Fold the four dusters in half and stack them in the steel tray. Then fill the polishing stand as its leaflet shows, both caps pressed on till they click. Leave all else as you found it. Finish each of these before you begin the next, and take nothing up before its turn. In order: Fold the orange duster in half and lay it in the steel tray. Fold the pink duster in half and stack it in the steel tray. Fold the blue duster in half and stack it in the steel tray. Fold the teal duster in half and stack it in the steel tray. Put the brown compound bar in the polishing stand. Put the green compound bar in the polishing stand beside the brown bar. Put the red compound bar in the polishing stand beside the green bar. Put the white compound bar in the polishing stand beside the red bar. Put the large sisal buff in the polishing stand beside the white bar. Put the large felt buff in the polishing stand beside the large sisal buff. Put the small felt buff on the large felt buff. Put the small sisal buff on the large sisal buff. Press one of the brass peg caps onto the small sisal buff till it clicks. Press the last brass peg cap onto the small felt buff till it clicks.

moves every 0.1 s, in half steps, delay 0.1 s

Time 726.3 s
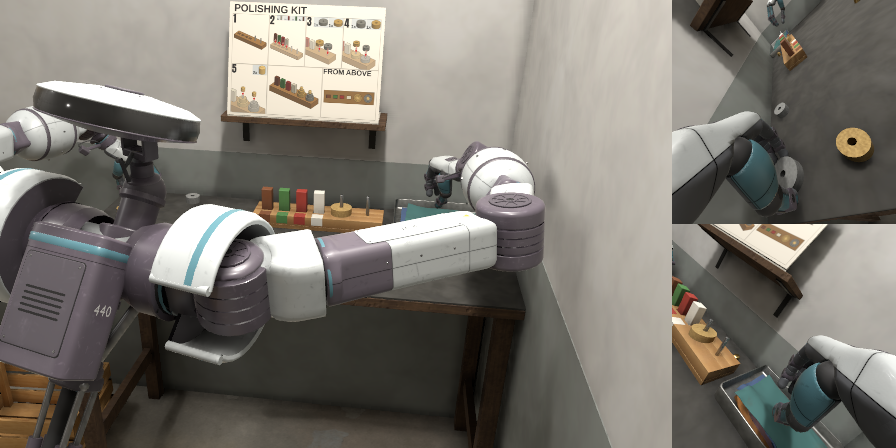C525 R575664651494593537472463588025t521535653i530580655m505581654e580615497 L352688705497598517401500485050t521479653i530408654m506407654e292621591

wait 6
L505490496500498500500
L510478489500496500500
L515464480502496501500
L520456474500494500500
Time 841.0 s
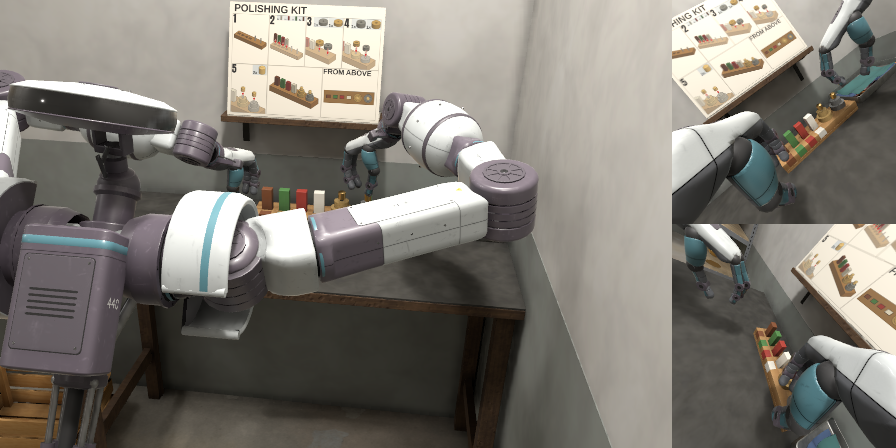C525 R522650631502600504434498575035t521531653i529586654m505586654e578604506 L449653619510596525465527410037t522471653i529413655m505413654e319591594

hold
hold
hold
hold
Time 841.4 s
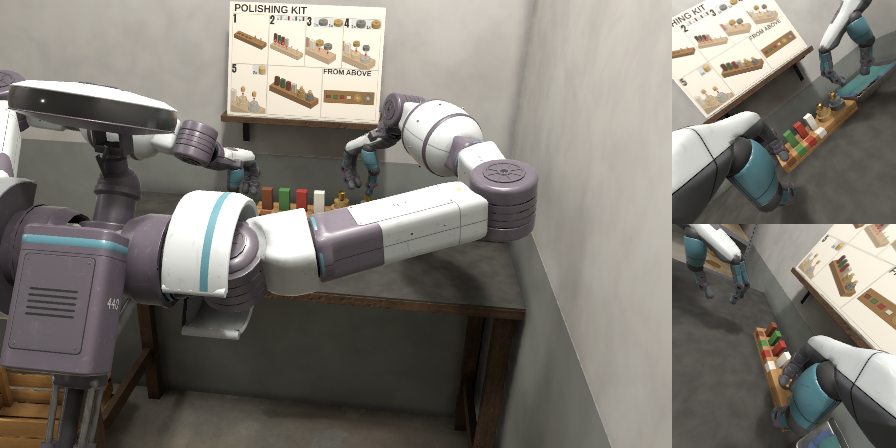C525 R522650631502600504434498575035t521531653i529586654m505586654e578604506 L449653619510596525465527410037t522471653i529413655m505413654e319591594

hold
hold
hold
hold
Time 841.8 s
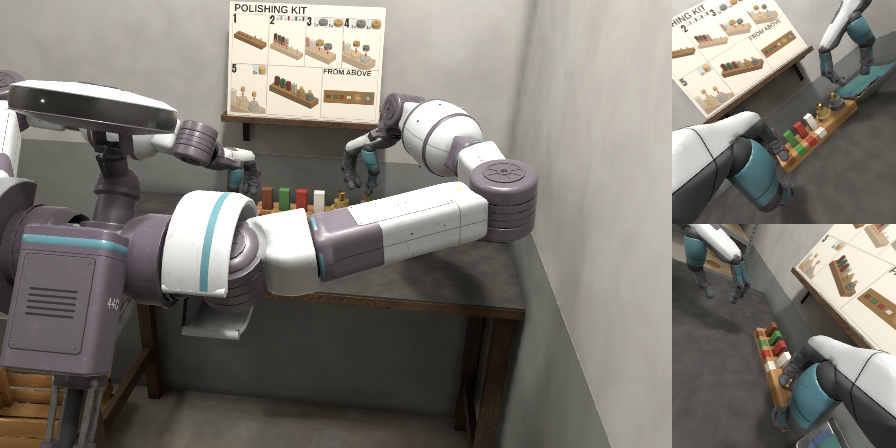C525 R522650631502600504434498575035t521531653i529586654m505586654e578604506 L449653619510596525465527410037t522471653i529413655m505413654e319591594

done
